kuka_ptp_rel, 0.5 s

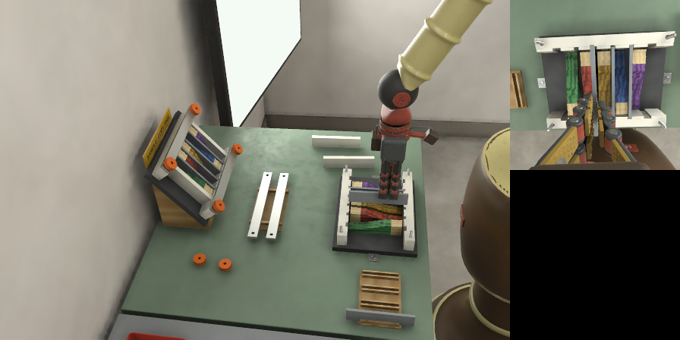R joints -13 -7 39 117 3 31 10, 398 91 106, 0 2 -100, 1 -100 -2, 5. Torso joints 186. Base. Camera 451 1081 1022, 20 -73 -65, -98 -19 -8

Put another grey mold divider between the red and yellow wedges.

PTP_REL {A1 0.31, A2 0.32, A3 0.36, A4 -0.03, A5 0.05, A6 -0.66, A7 -0.36}
GRIP(0.5)
